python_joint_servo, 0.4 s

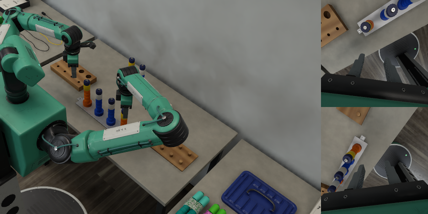R joints 136 48 -121 128 -64 77 117, 427 -202 269, 0 1 -100, -74 -67 -1, 46. L joints 97 42 -76 125 104 -102 -135, 431 144 271, 1 0 -100, -65 -76 -1, 46. Torso joints 597. Base. Camera -439 -969 1477, 59 40 -71, 65 -75 12
right.servo_j([2.365, 0.836, -2.110, 2.232, -1.111, 1.343, 2.034])
right.gripper.move(0.046)
left.servo_j([1.689, 0.731, -1.326, 2.186, 1.823, -1.780, -2.358])
left.gripper.move(0.046)
torso.move(0.597)
base.move(0.000, 0.000, 0.000)

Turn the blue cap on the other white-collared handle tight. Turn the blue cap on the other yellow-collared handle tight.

finish()
